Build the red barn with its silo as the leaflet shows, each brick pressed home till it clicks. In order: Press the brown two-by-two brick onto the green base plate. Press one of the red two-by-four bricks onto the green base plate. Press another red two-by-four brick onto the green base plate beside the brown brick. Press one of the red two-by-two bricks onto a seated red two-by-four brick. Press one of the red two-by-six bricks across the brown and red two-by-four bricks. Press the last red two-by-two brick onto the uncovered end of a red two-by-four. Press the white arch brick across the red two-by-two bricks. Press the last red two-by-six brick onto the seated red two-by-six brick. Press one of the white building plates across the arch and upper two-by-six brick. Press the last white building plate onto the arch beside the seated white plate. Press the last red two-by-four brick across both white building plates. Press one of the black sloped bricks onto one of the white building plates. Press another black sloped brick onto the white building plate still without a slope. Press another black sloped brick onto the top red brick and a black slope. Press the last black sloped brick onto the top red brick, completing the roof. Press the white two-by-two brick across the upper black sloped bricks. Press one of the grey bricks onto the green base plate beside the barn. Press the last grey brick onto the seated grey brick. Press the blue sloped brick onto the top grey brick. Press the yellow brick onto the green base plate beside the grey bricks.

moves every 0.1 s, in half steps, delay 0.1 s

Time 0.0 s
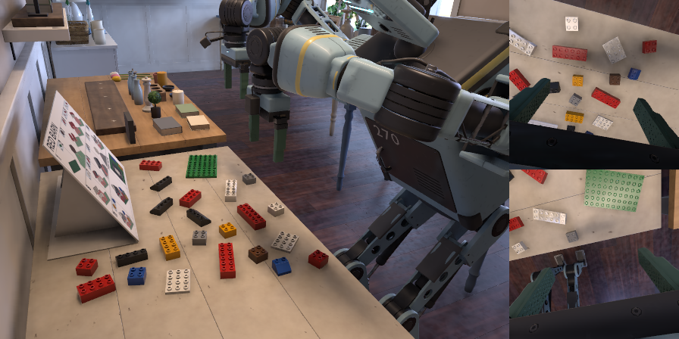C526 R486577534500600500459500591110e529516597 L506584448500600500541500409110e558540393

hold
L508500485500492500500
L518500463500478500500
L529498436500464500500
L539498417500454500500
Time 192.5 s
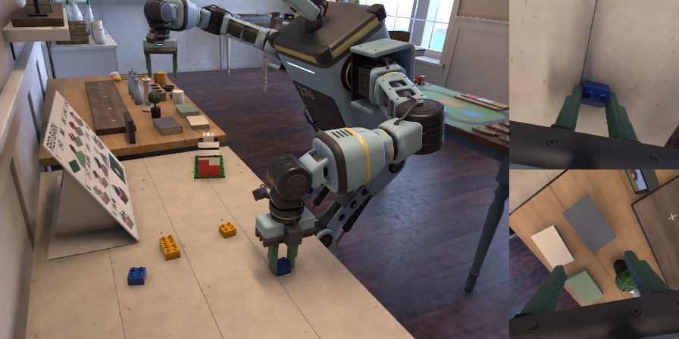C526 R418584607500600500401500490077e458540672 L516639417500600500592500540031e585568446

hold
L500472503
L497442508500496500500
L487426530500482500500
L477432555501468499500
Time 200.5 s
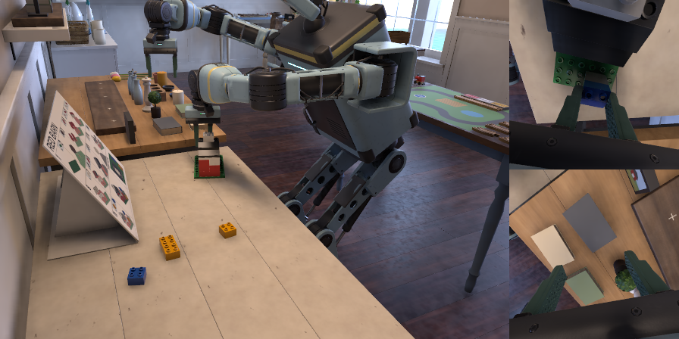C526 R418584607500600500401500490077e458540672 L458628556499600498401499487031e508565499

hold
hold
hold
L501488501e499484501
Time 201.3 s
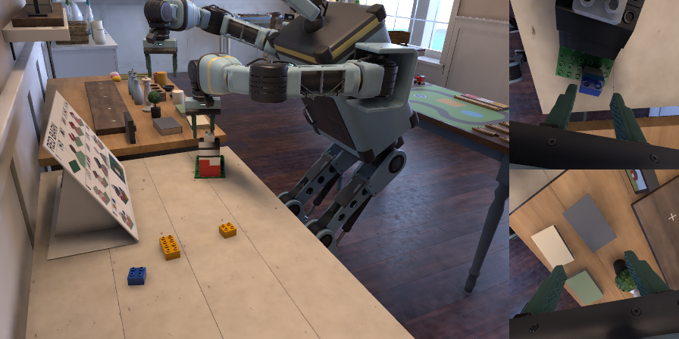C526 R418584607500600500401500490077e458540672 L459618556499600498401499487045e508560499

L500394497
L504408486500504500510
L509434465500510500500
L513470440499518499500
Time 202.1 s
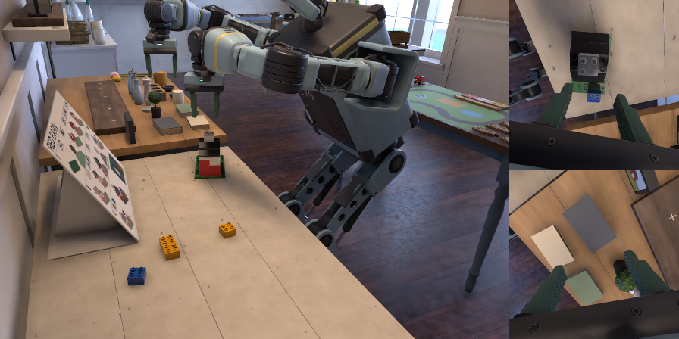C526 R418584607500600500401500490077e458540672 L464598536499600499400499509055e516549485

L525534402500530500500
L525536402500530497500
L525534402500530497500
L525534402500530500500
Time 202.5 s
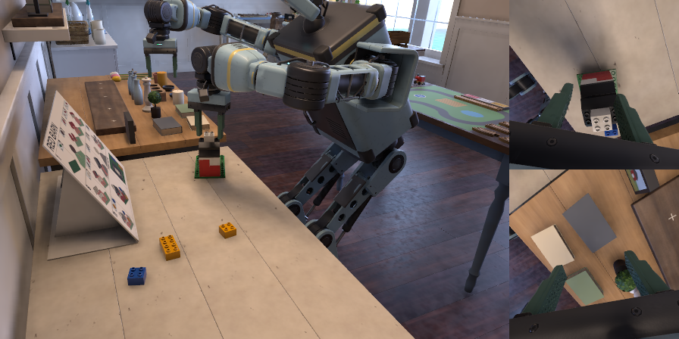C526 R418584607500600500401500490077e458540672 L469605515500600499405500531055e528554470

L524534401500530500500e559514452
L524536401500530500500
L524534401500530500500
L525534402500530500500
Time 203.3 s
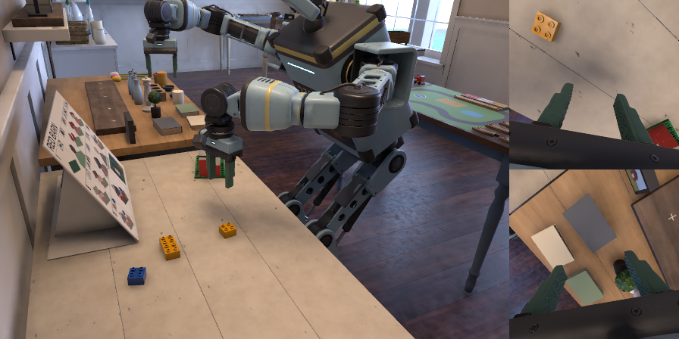C526 R418584607500600500401500490077e458540672 L480620473500600500428500570055e552562453

L524532404500530500500e539506487
L520528415499526501500e529508490
L516524434499520501500
L511516458499514499500
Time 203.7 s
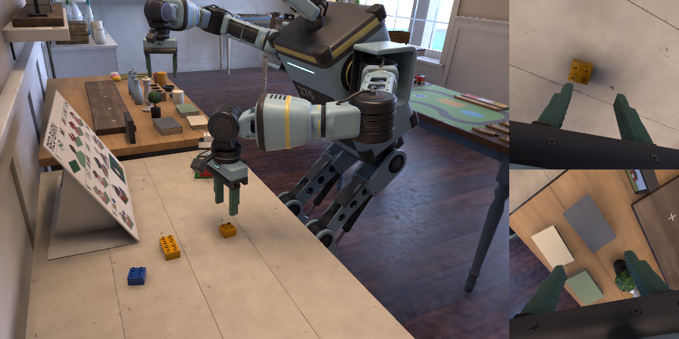C526 R418584606500600500401500490077e458540672 L485627454500600500444500583055e561564450

L504506480
hold
hold
L499518499
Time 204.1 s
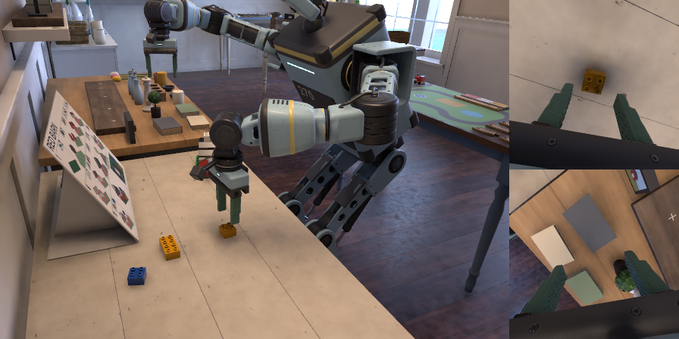C526 R418584607500600500401500490077e458540672 L486628450500600500447500585055e562565449

L499536496
L500544494
L500538497
L500530500
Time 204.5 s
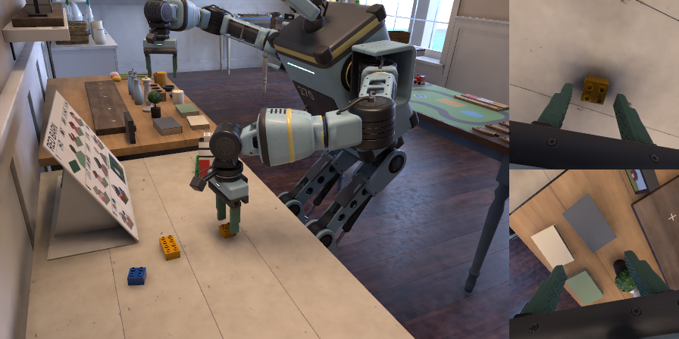C526 R418584607500600500401500490077e458540671 L486635449501600500447500585055e561568450

L500518500
L500510500
hold
hold
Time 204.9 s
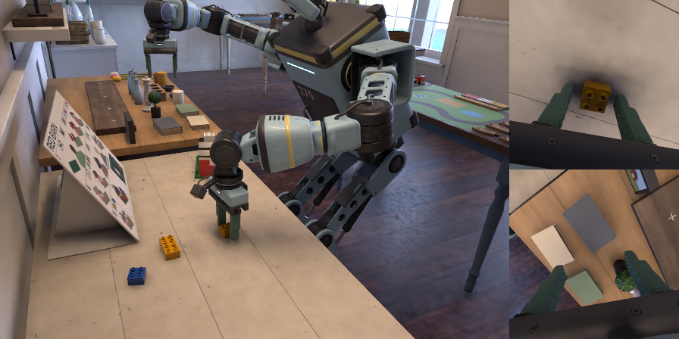C526 R418584607500600500401500490077e458540671 L486639449501600500447500585055e561570450

L500498500501500501460
L500498500501500501460
L500500500500500500460
L500500500500500500461
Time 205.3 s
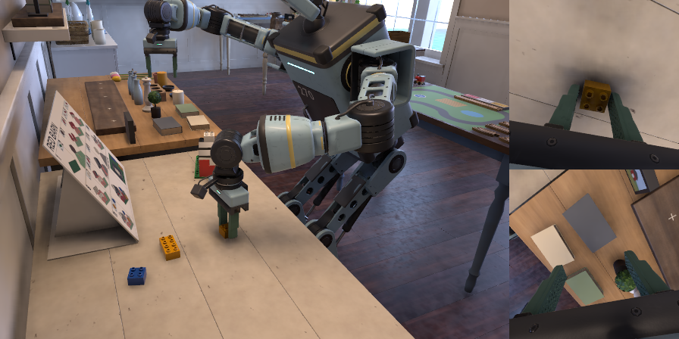C526 R418584607500600500401500490077e458540671 L486639449500600501447499585033e561570450

hold
hold
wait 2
L502472509
L503446521500502500500
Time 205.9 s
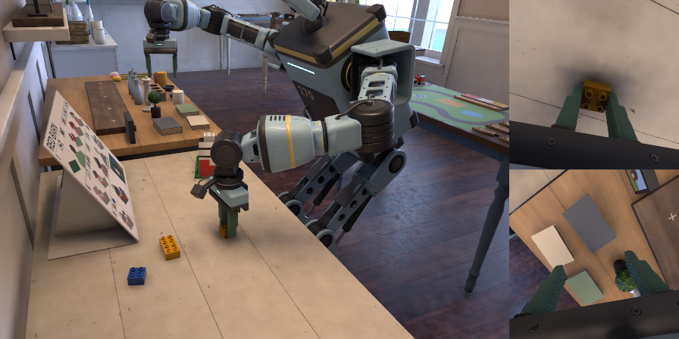C526 R418584607500600500401500490077e458540671 L486638449500600501447500585031e561570450

L507438553500506500500
L512446583499508499500e503474497
L514456600499510499500e497476500
L514464606501512499500
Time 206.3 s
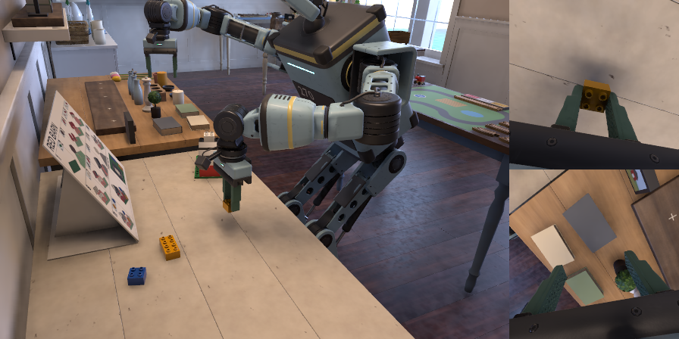C526 R418584607500600500401500490077e458540671 L488626462500600499451500587031e563565449

L517468609503512500500
L517468609501510499500
L514466608501510499500
L511468608501512499500
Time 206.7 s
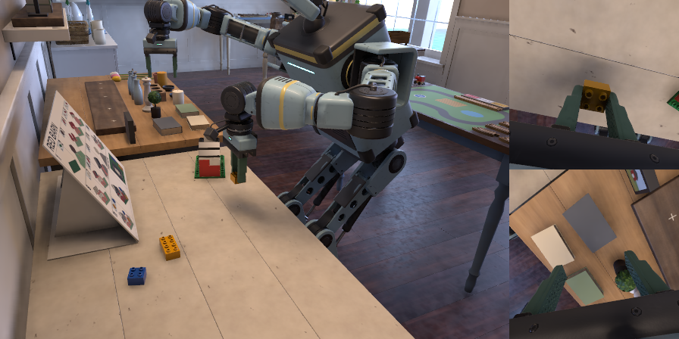C526 R418584607500600500401500490077e458540671 L491619485500600500458500591031e560562450

L505468608500512500500e445482522
L497468607500510500500e436474531
L487466606501510499500
L477466606501512499500
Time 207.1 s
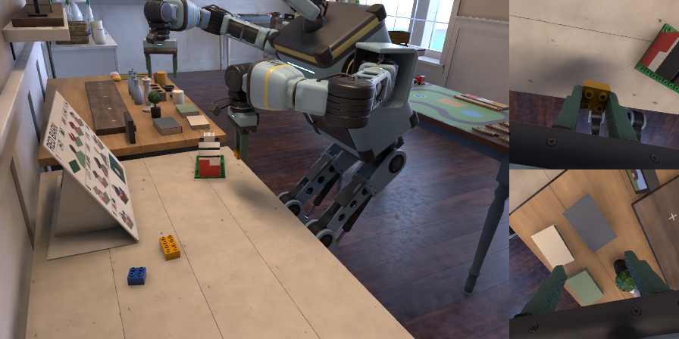C526 R418583607500600500401500490077e458540671 L491611508500600499466501594031e549558455

L469470603501512499500
L462466601501512501500
L458468597501512501500
L455470597500510500500e428476575
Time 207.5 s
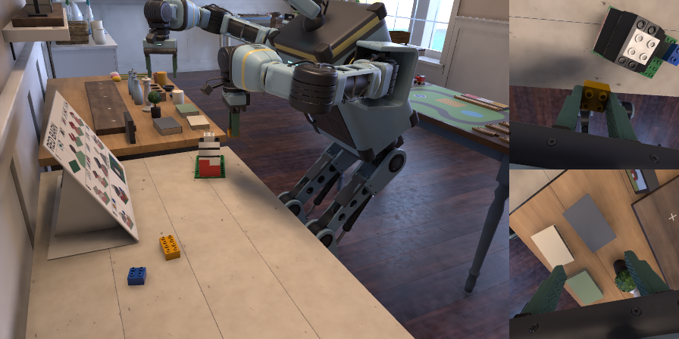C526 R418584607500600500401500490077e458539672 L484605530500600500475500597031e531555467

L451470598500510500500e433472581
L452476594500510500500
L460500579501510501500
L471534558501508501500
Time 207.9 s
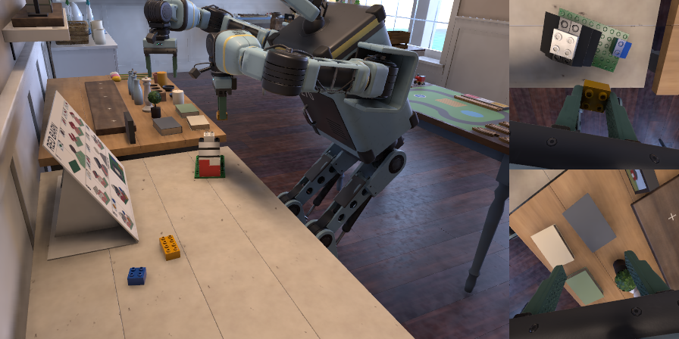C526 R417584607500600500401500490077e458540671 L474599550501600500482500598031e516550484

L483572532
L492600512
L500610503
L503606500
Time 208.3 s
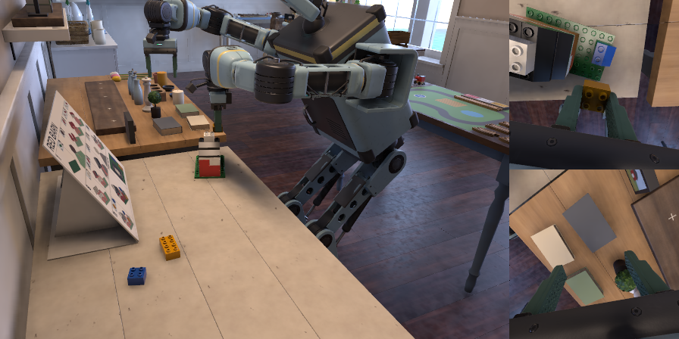C526 R418584607500600500401500490077e458540671 L471616557501600500485500599031e511557492

L501588499
L500566500
L500536500
hold
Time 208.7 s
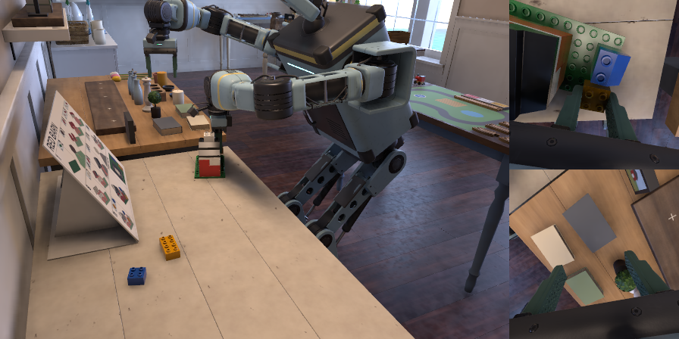C526 R418584607500600500401500490077e458540671 L471633557501600500485500599031e511568492

hold
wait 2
L503504503500506503500
L505510506500510503500
L505512506
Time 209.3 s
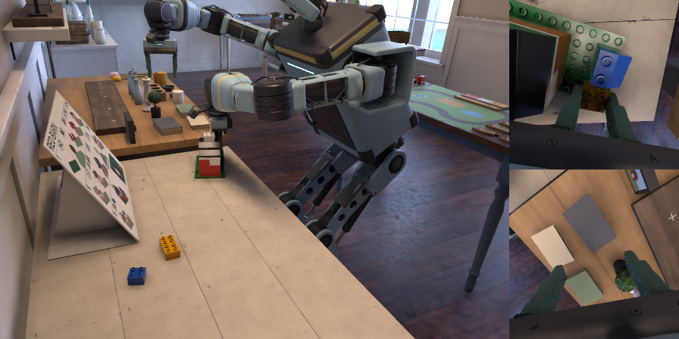C526 R418584607500600500401500490077e458540671 L471634557499600500486500599031e511569492

L503512503
L501514501
L500518500
L500522500
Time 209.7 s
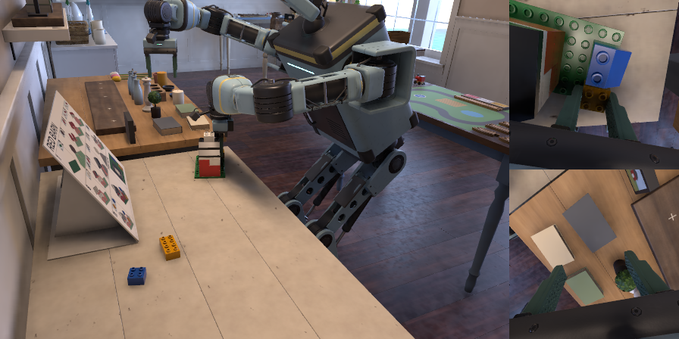C526 R418584607500600500401500490077e458540671 L472636558499600500489500599031e511570492

L500532500
L500532500501500499500
L500534500
L500522500
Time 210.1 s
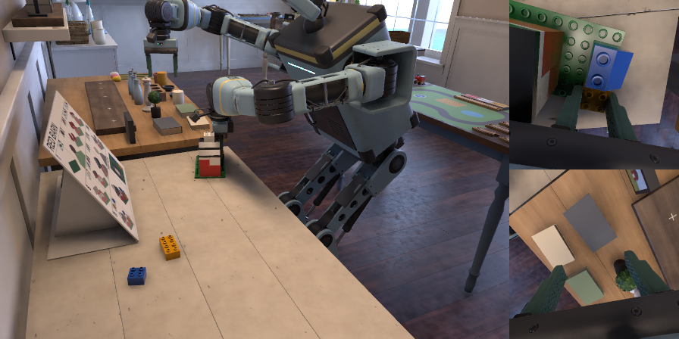C526 R418583607500600500401500490077e458540671 L472637558499600500489500599031e511571493

L500508500
L500504500
hold
hold
